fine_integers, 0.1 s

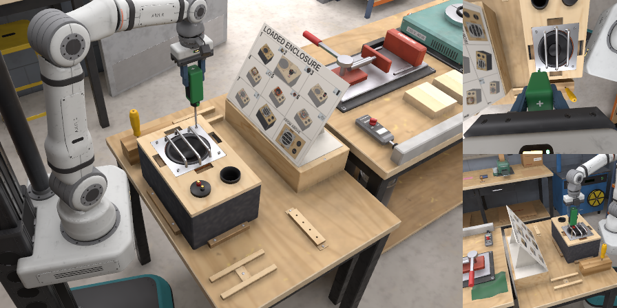R 403 242 359, 0 0 -100, -94 -34 0, 42. Base. Camera 249 -859 1143, 17 69 -70, 98 -22 2
40254,24185,35903,-25733,17977,-52,4179,0,0,0

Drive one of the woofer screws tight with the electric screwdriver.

40261,24194,35187,-25779,18021,-2,2942,3,3,-2
